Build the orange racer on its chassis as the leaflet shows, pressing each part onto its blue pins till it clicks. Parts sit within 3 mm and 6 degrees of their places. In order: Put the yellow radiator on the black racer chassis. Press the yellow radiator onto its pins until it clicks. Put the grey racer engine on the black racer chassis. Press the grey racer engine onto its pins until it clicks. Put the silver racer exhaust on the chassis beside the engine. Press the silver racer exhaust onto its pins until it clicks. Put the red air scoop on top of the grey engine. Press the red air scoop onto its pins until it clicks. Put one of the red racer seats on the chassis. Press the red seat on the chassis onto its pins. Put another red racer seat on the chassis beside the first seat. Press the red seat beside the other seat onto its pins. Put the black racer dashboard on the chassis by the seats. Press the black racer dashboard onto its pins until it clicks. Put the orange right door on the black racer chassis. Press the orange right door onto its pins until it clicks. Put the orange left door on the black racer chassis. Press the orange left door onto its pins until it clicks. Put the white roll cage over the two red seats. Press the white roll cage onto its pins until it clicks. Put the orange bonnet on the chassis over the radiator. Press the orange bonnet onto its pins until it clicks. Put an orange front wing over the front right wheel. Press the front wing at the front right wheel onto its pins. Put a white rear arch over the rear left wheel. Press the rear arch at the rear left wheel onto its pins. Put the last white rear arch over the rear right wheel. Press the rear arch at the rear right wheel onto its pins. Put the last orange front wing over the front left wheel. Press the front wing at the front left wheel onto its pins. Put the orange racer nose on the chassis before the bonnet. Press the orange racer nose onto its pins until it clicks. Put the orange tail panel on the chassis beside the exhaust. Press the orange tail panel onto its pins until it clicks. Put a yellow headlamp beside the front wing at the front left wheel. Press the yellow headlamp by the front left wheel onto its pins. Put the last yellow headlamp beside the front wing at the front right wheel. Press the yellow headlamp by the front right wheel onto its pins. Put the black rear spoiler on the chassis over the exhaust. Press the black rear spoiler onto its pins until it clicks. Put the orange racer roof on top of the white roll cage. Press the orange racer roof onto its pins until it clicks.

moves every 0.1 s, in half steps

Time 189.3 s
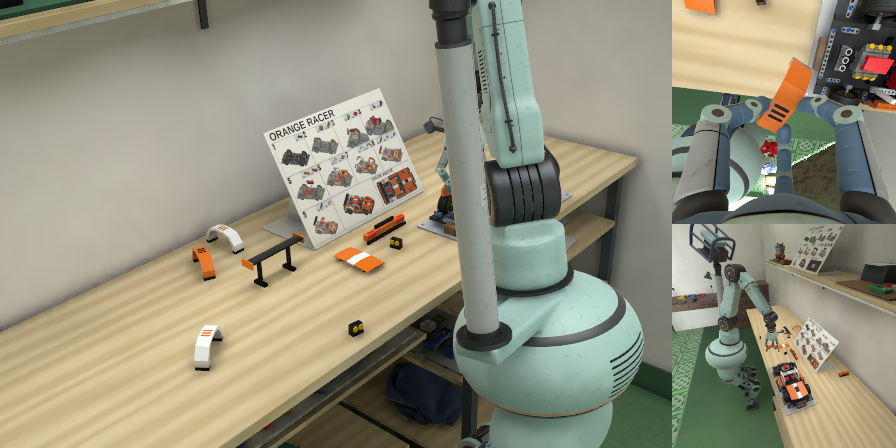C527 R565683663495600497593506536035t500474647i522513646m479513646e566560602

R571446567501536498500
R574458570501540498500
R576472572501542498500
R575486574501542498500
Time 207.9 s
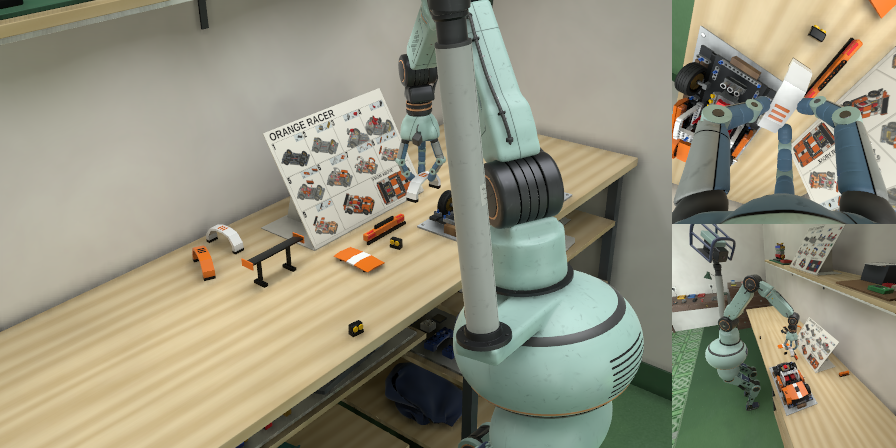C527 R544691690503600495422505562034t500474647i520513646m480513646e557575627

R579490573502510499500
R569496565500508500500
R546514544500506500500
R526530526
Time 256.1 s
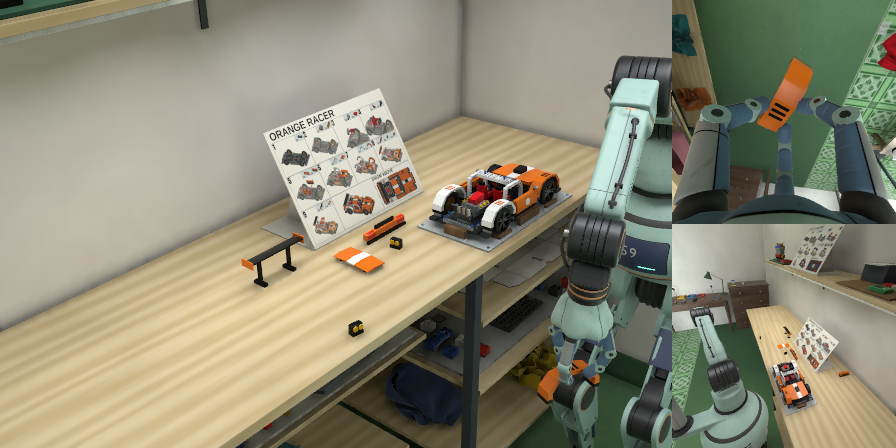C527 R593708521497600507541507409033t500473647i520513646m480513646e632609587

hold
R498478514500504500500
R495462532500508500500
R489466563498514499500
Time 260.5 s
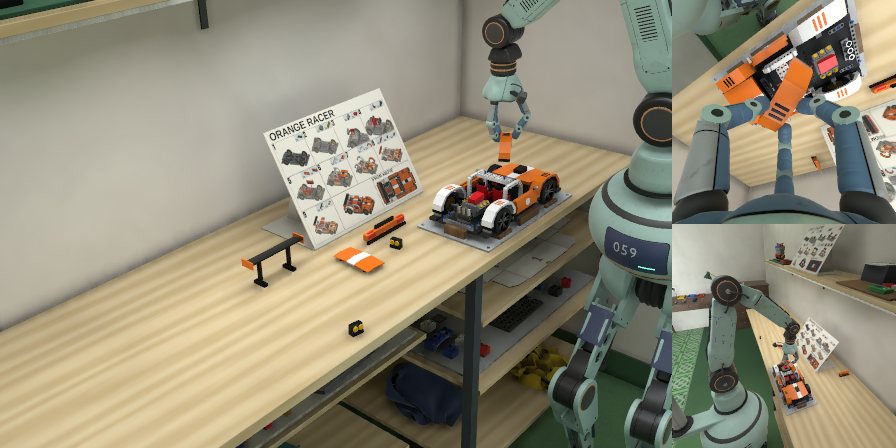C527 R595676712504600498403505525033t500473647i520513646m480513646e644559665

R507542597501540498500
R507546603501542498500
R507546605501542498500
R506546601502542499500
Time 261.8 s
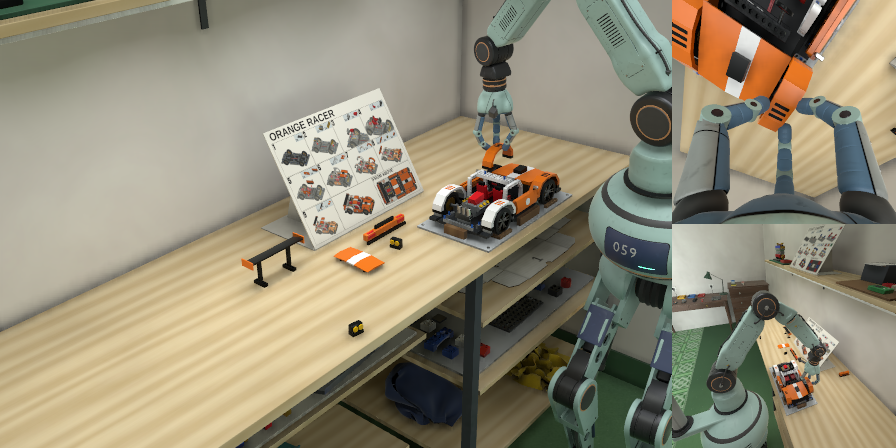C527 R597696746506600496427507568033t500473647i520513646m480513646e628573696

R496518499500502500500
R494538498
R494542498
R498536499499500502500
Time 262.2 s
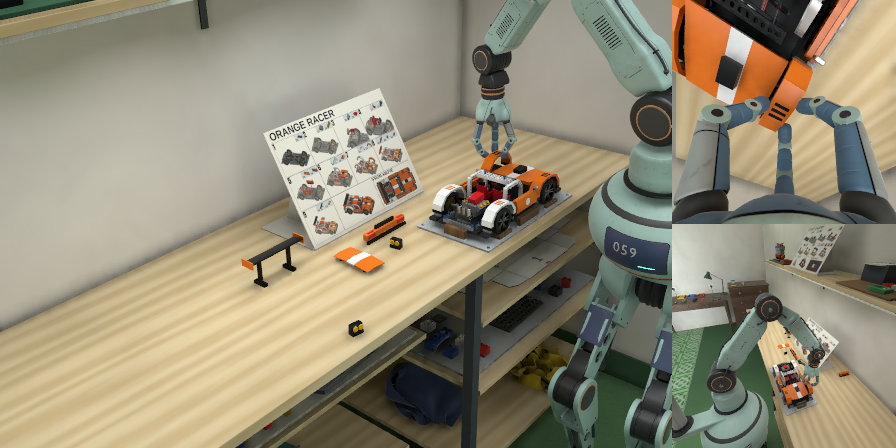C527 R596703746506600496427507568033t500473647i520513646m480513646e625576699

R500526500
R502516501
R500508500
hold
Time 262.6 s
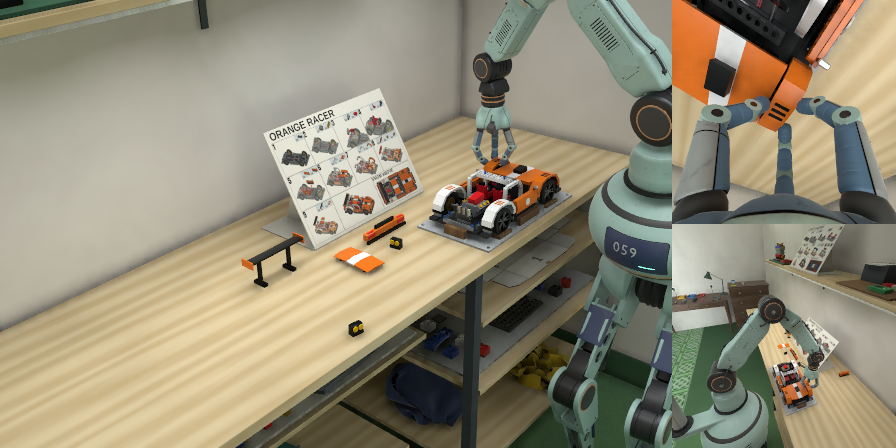C527 R596707746505600496427507568033t500473647i520513646m480513646e624578700

hold
hold
Rt500502499i500499499m500498499
Rt500498500i504501500m496501500
Rt500496500i507503501m493503501
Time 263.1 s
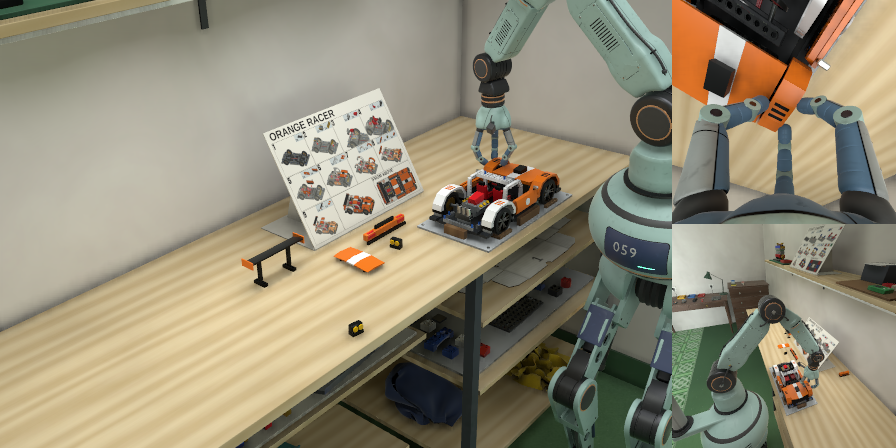C527 R596707746505600496427506568035t500472647i521513646m479513646e624578700

Rt500496500i507503501m493503501
hold
Ri502501500
hold
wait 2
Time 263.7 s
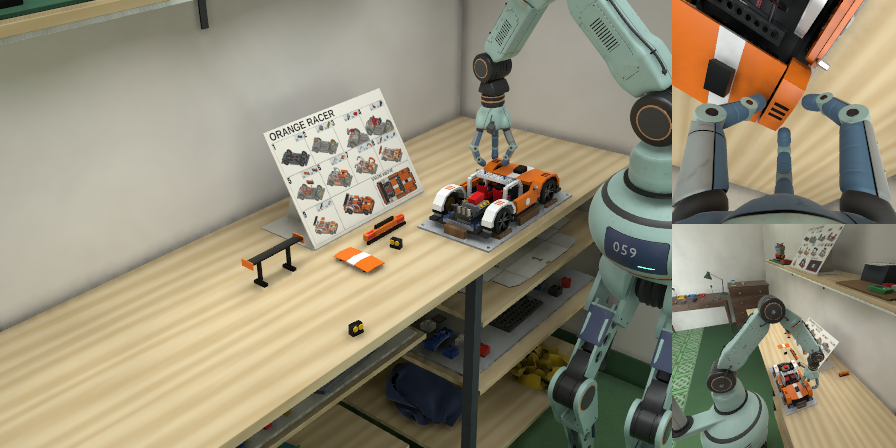C527 R596707746505600496427506568047t500468647i527516647m473516647e624578700

R500488500
R500480500
R500484500
Rt500505500i496497500m505497500
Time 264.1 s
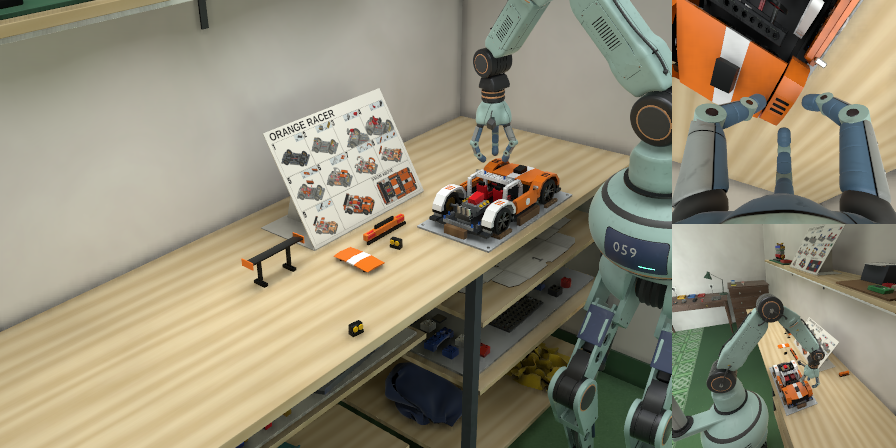C527 R596704746505600496427506568047t500468647i527516647m473516647e625576699

R501498498
R502500499501500502500t500505500i496497500m505497500
R502498499t500505500i496497500m505497500
R501498498501500502500t500505500i496498500m505497500
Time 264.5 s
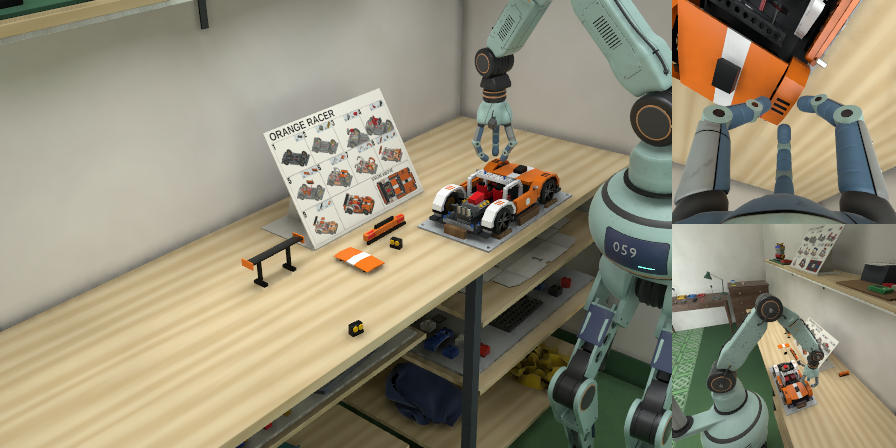C527 R597703746504600497427505568034t500475647i522512647m479512647e626576699

Rt500505500i495498500m505497500
R500500500t500505500i495498500m505497500
R502498499501500502500t500505500i496497500m505497500
Rt500505500i496497500m505497500
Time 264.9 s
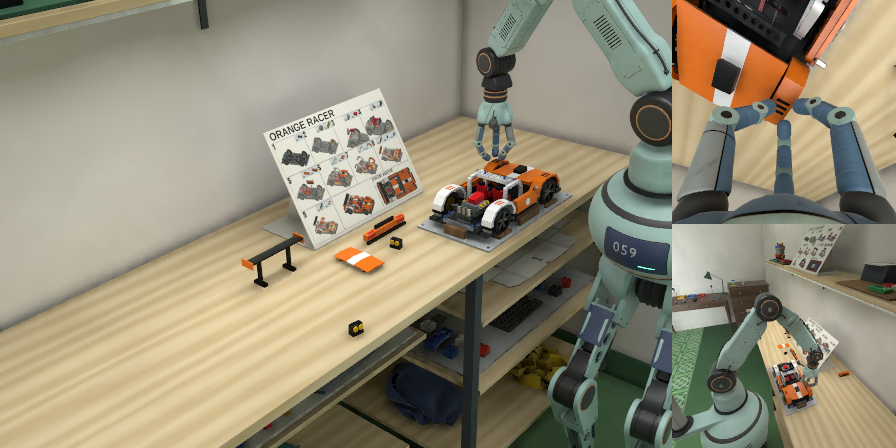C527 R597703746502600498427503568021t500482647i517510647m485509647e626575698

Rt500505500i495497500m505497500
R501500498502500501500t500505500i495498500m505497500
R501500498501500502500t500505500i495497500m505497500
R502498499501500502500t500505500i495497500m505497499
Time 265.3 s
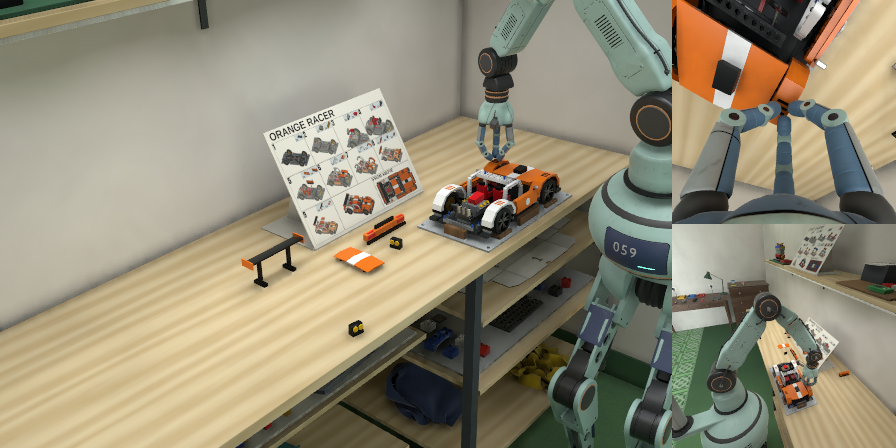C527 R597703745501600499427502568009t500488647i512507647m490506647e627574697

Rt500505500i495497500m506497499
R500498500501500502500t500505500i495497500m505497500
Rt500505500i495497500
R501498498t500504498i494497497m505497497
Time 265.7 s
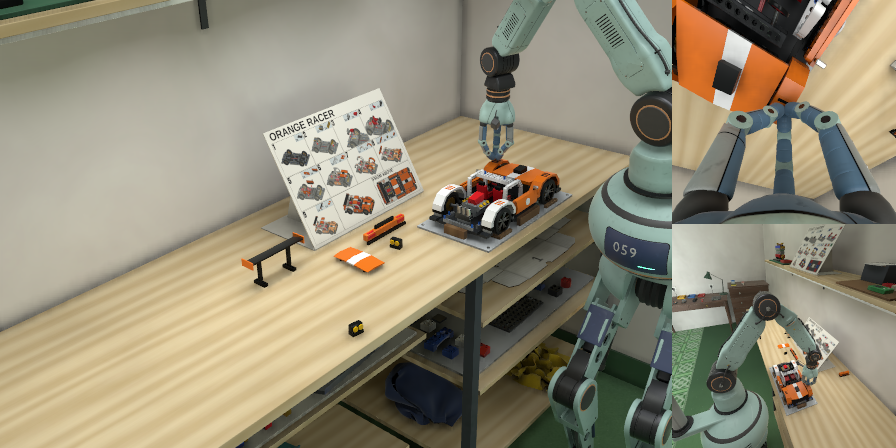C527 R597703745500600500427500568000t500492648i508504648m494504648e627574697

Rt500509495i489494493m511493493
Rt500506497i493496496m507496496
Rt500505498
hold
R500502500
R502512501502498501500
R502520501
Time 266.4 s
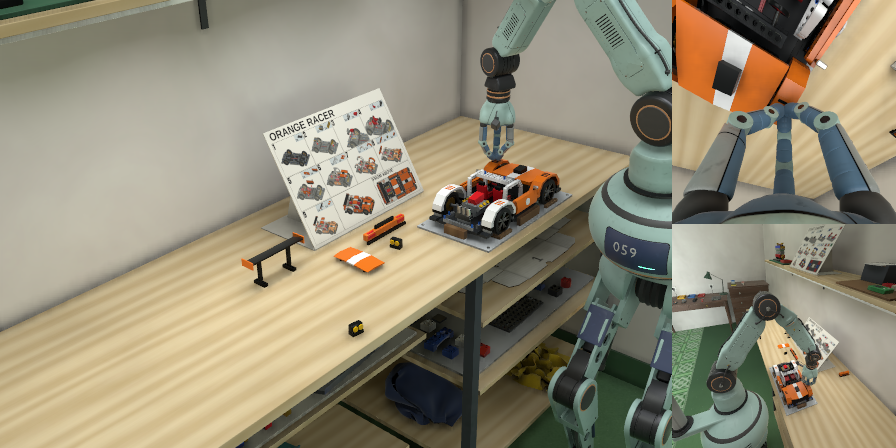C527 R597704745500600500427500568000t500493647i507504647m494504647e627574697

R502522501
R500524500t500511495i486493492m514492492
R500530500t500524484i471484475m529483475
R500532500t500535472i460477456m540477455
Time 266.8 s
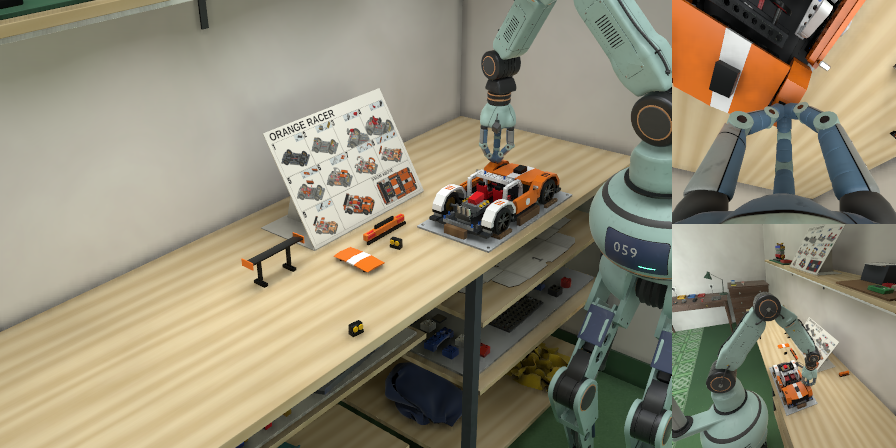C527 R597705745499600501426499568000t500493647i506503647m495503647e626575698

R500534500t500535470i459477453m541476452
R500534500t500534471i460477454m540476453
R500534500t500534472i460477455m540476454
hold
R500536500
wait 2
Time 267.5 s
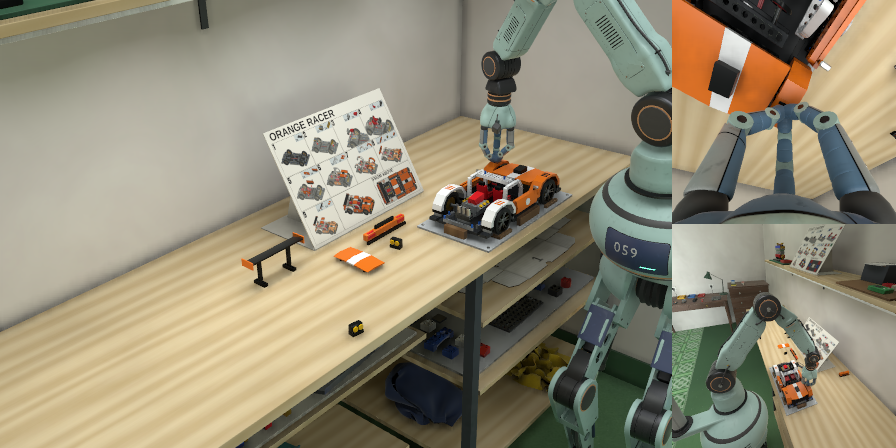C527 R597705745499600501426499568000t500495645i506503645m496503645e626575698

R499500502t500531476i463479461m537478460
R499494502499500498500t500517489i477487481m523486481
R493478504501496498500t500499499i497499497m501498497
R485460508502486501500t500492501i506503501m493503501
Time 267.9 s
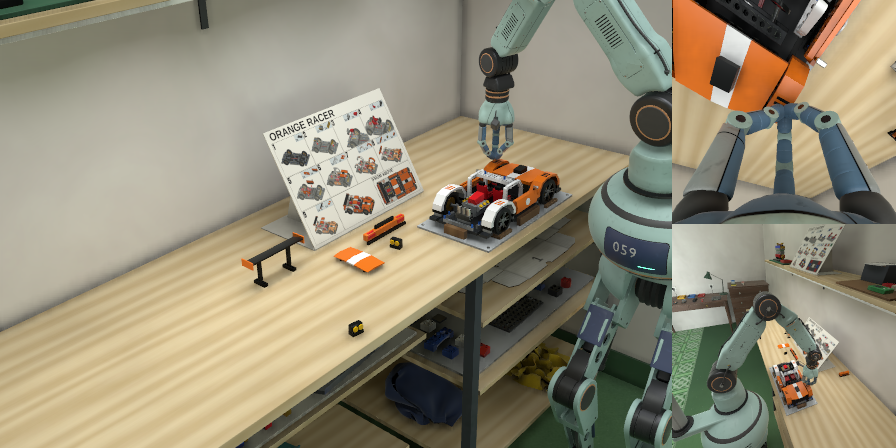C527 R596702746500600501425500566000t500493646i507503646m494504646e627574697

R467472522504470501500t500481501i515509501m483509501
R451498534504454501500m485508501
R438514543505444504500
R435516547505440504500i505503500
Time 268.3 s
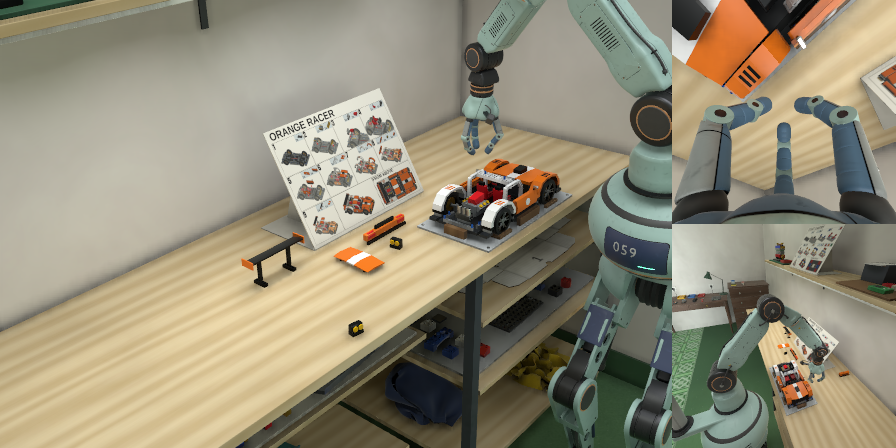C527 R585701754498600504406497535032t500475647i520511647m480512647e624577699

R434514546508438502500
R434514546510438503500
R434514546510438503500
R434514546510438501500
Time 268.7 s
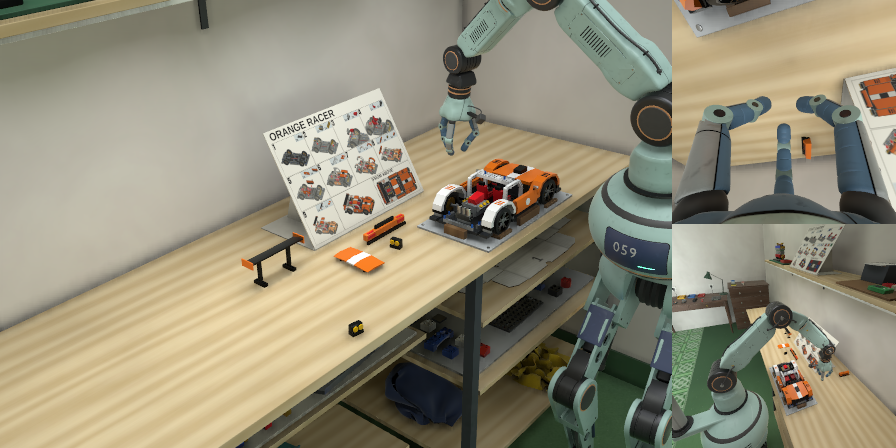C527 R570704764494600508401495487034t500475647i522512647m479512647e617586705

R434514546511438499500
R433514548511438499500
R433514548513438499500
R434514546513438499500
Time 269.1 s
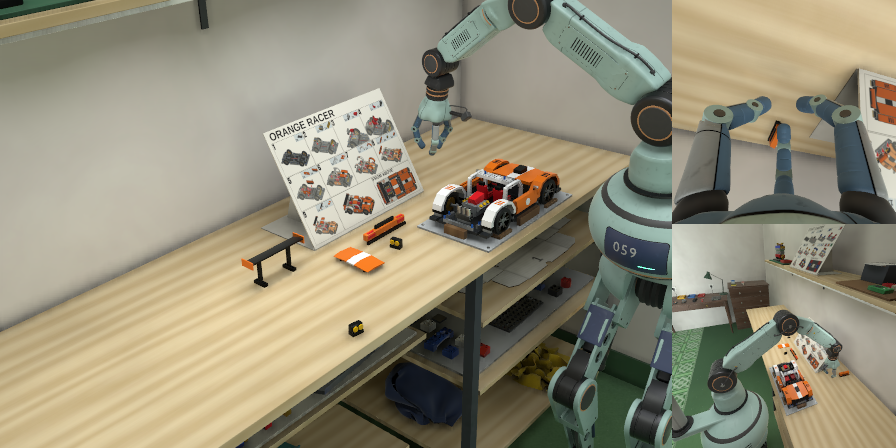C527 R556707775491599512418500443034t500475647i522512647m479512647e611597711

R434514546513438497500
R433514548513438497500
R438514545513442497500
R445516541513448497500
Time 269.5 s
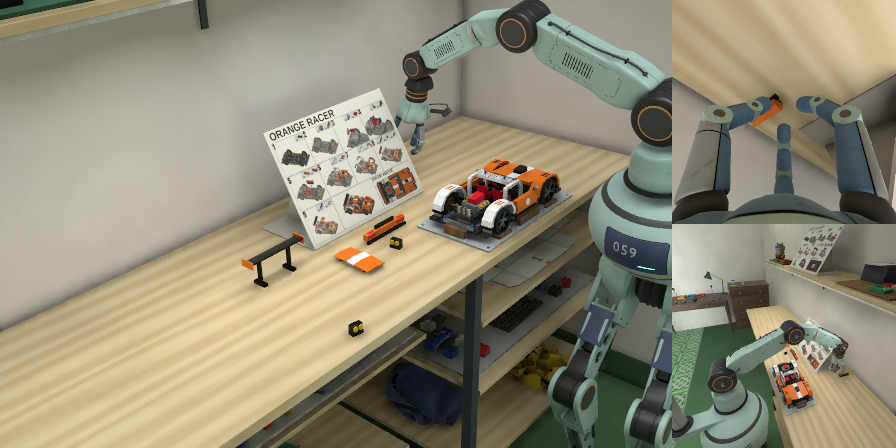C527 R542710785487598516451508413034t500475647i522512647m479512647e605612717

R461524529511464499500
R477530516506478500500
R490520508
hold
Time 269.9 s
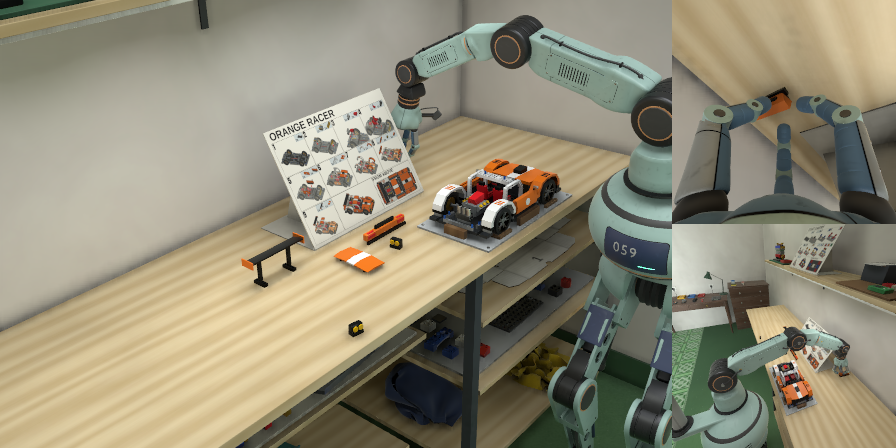C527 R537715788486597518465512407034t500475647i522512647m479512647e603622719

R500500500
hold
R498504499
R494520500500496500500
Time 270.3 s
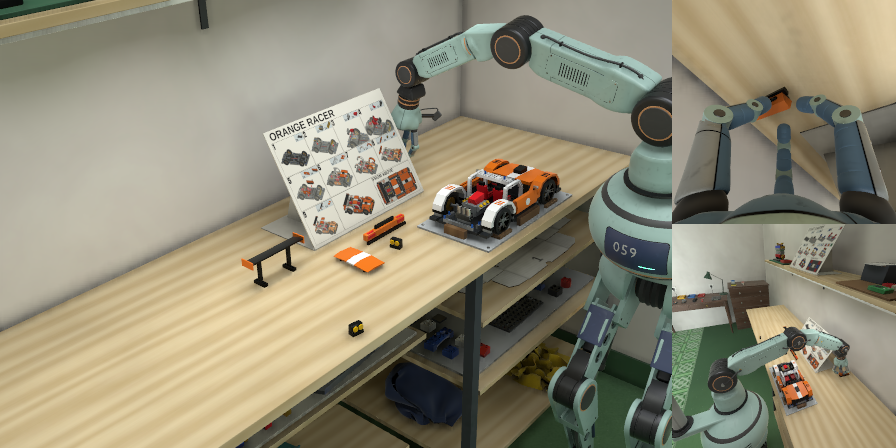C527 R537716788485597518465512407034t500475647i522512647m479512647e603622719

R489536501501494502500t500506500i495498500m505497500
R491542504501496502500
R493538504500498500500t500506500i495497500m505497500
R495522505t500506500i495497500m505497500
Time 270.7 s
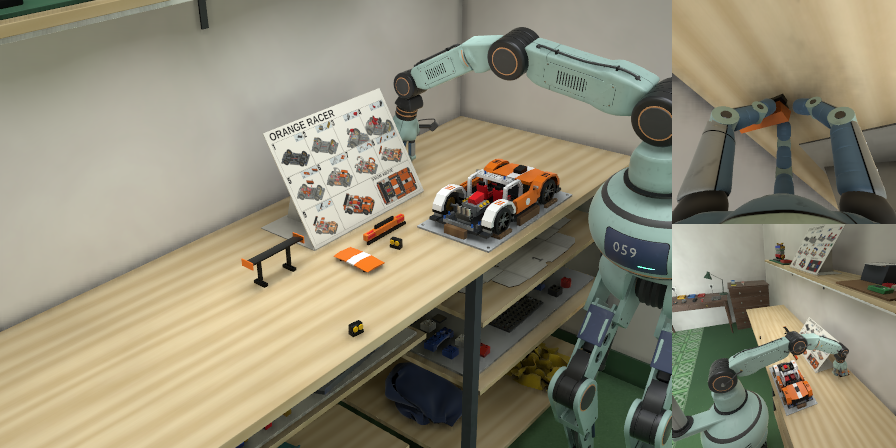C527 R535724789484597518467512406023t500481647i517510647m483510647e602629721

R499508502t500501499i499499499m502499499
Rt500504498i495497497m506497497
Rt500507497i492495496m509494495
Rt500508497i491495496m509494496
